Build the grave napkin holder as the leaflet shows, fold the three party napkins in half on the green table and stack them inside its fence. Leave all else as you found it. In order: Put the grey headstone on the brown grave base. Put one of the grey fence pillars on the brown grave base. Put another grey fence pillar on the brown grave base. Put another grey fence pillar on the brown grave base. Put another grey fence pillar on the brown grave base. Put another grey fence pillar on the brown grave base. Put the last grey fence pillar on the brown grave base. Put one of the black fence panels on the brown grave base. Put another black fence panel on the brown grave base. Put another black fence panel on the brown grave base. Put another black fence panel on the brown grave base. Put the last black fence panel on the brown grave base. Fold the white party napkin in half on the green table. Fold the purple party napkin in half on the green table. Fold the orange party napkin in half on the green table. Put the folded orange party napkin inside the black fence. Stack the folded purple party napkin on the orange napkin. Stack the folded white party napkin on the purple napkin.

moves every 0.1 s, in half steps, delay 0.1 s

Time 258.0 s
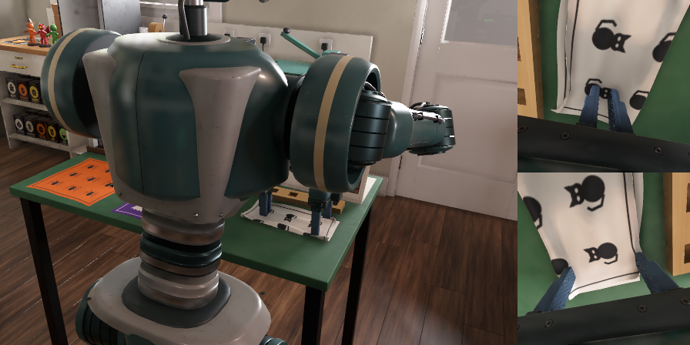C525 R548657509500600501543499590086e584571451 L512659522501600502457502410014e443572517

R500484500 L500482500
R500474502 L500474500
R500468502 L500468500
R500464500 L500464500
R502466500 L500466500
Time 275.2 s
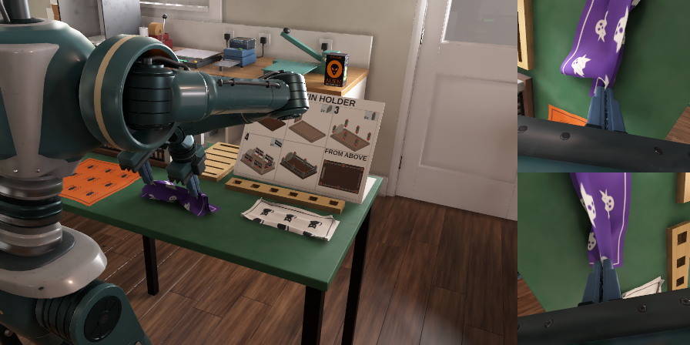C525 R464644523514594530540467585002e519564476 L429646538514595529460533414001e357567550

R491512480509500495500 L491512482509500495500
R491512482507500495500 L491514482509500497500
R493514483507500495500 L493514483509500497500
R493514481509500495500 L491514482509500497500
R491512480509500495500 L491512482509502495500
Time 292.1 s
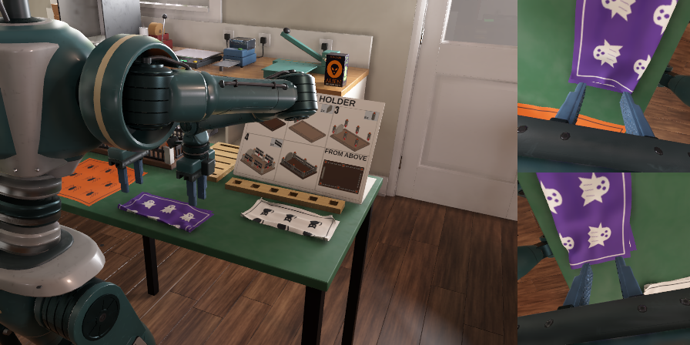C525 R466644514500600501543500590034e522562472 L418648535500600500458500409050e348567551

B503519500
B503524500
B503529500
B504532500
B505534500
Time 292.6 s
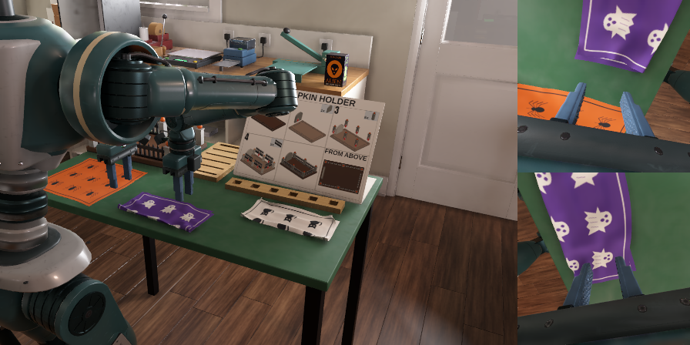C525 R454644522500600500543500590034e510562479 L406648543500600500458500409050e337567558

B505535500
B504536500
B504535500
B504534500
B504532500
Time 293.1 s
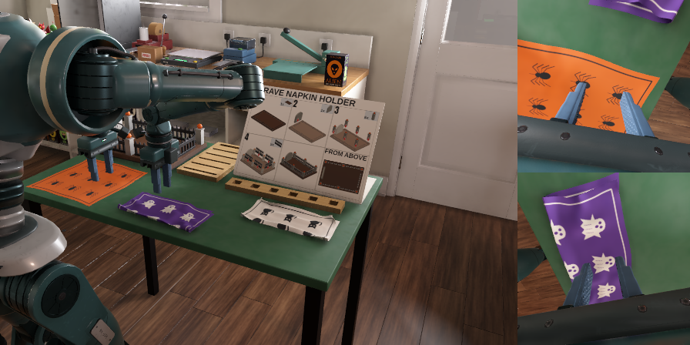C525 R438644532500600500543500590034e494562489 L390648553500600500458500409050e320567568

B504529500
B503524500
B502519500
B502514500
B501509500
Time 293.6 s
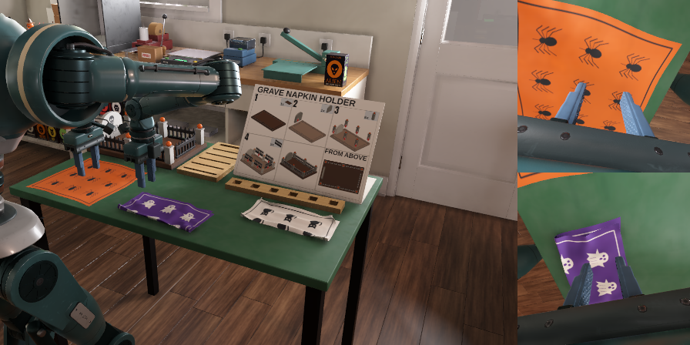C525 R427644539500600500543500590034e483562496 L379648560500600500458500409050e310567575

hold
hold
B501501500
B501502500
B501504500
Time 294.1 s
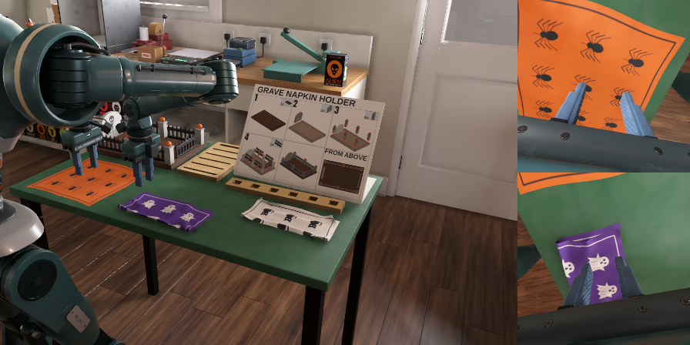C525 R426644540500600500543500590034e482562497 L378648561500600500458500409050e309567576

B500505500
B500505500
B501506500
B501507500
B501507500
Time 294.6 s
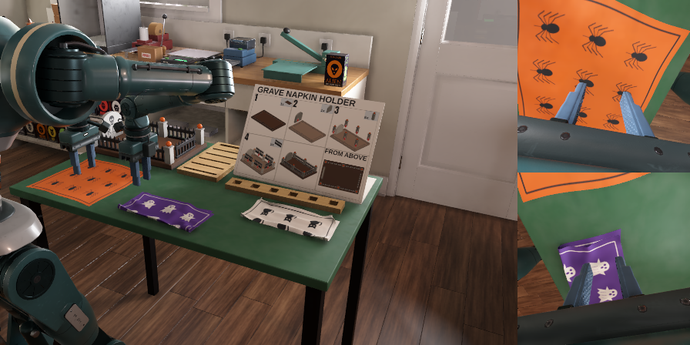C525 R424644541500600500543500590034e480562498 L376648562500600500458500409050e306567577

B501508500
B501509500
B501509500
B501509500
B501510500
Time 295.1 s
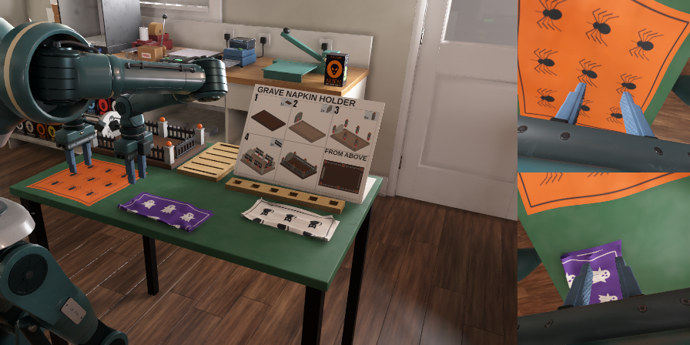C525 R420644544500600500543500590034e476562501 L372648565500600500458500409050e302567580

B501511500
B502511500
B502511500
B501510500
B501510500
